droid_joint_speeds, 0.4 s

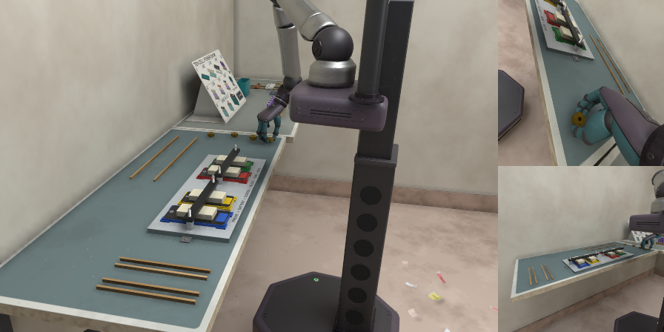R joints 47 66 -16 101 -112 -56 11, 318 -256 19, 1 0 -100, 61 79 0, 22, tips 15 26 124, 24 63 125, 6 64 125, -10 41 57, -21 40 52. Torso joints 794. Base. Camera -136 1280 573, 30 -87 -39, -94 -33 1

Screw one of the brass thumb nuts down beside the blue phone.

[-0.24, -0.54, -0.01, 0.61, 0.07, 0.10, 0.02, 0.92, -0.002, -0.005, 0.001, -0.001, 0.001, -0.002, 0.000, 0.000, 0.000, -0.002, 0.003, 0.000, 0.000, 0.000, 0.000, 0.000, 0.000, 0.000, 0.000]
